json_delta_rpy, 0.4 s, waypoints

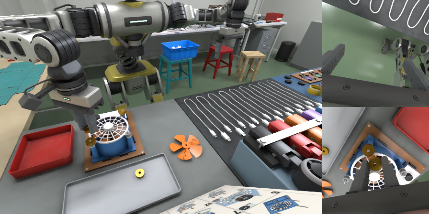R 425 -289 924, 0 0 -100, -74 -68 0, 24. L 266 381 972, 0 0 -100, 0 -100 0, 110. Base. Camera 789 -259 1223, -70 38 -60, 47 88 0

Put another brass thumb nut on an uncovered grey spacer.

{"right": {"position": {"x": -69.1, "y": 8.6, "z": -5.0}, "rotation": {"roll": 0.0, "pitch": 0.2, "yaw": 53.2}, "grip": 0.00}, "left": {"position": {"x": -0.7, "y": -0.4, "z": -0.7}}, "base": {"forward": -0.5, "left": 0.0, "turn_left": 0.0}}
